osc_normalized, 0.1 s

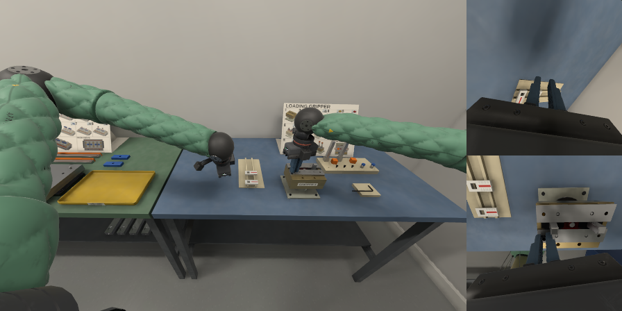R 678 -113 130, 0 -1 -100, 42 -91 0, 8. L 627 174 114, 49 11 -87, 79 38 49, 15. Base. Camera 148 20 547, 79 19 -58, 23 -97 0

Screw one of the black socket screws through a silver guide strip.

[0.000, 0.000, 0.000, 0.000, 0.004, -0.312, 0.99, 0.000, 0.000, 0.000, 0.000, 0.000, 0.000, 0.72, 0.000, 0.000, 0.000]
